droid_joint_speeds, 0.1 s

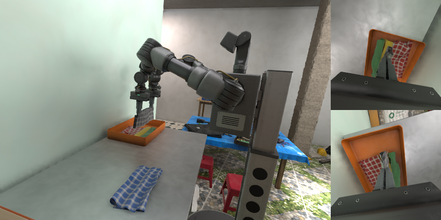R joints 114 9 -119 75 -70 28 57, 614 -136 194, 3 0 -100, -99 -14 -3, 3. L joints 114 3 -117 78 -70 28 82, 585 72 194, 2 0 -100, 99 14 2, 3. Torso joints 676. Base. Camera 2 984 452, 40 -89 -21, -90 -42 8

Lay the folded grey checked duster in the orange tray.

[-0.10, 0.00, 0.04, 0.06, -0.01, -0.02, 0.10, 1.00, -0.10, 0.05, 0.00, 0.09, 0.01, -0.01, -0.01, 1.00, 0.000, 0.000, 0.000, 0.00]
